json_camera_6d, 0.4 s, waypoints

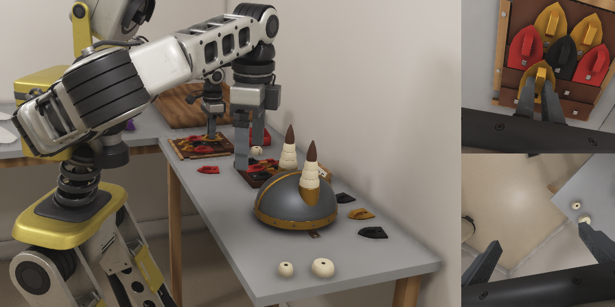R 33 -7 881, -2 93 37, 26 -35 90, 110. L -66 -66 1780, -4 93 37, -33 -36 87, 11. Base. Camera 651, 2 -93 -37
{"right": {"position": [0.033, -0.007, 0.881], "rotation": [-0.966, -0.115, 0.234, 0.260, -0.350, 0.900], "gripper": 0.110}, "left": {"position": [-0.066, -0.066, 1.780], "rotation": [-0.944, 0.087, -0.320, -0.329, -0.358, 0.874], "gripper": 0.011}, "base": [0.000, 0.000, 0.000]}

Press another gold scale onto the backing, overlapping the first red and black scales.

{"right": {"position": [0.033, -0.007, 0.881], "rotation": [-0.966, -0.115, 0.234, 0.259, -0.350, 0.900], "gripper": 0.110}, "left": {"position": [-0.068, -0.056, 1.785], "rotation": [-0.943, 0.086, -0.321, -0.330, -0.359, 0.873], "gripper": 0.000}, "base": [0.000, 0.000, 0.000]}
